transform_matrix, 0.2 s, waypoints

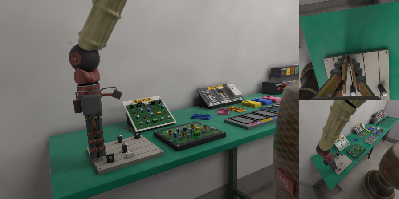R 655 -181 843, 0 0 -100, 41 -91 0, 9. Base. Camera 439 401 1111, 8 -98 -20, -100 -6 -7
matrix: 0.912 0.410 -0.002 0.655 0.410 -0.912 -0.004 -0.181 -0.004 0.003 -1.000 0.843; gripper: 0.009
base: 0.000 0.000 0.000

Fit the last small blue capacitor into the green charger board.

matrix: 0.910 0.414 -0.005 0.642 0.414 -0.910 -0.001 -0.189 -0.005 -0.002 -1.000 0.866; gripper: 0.007
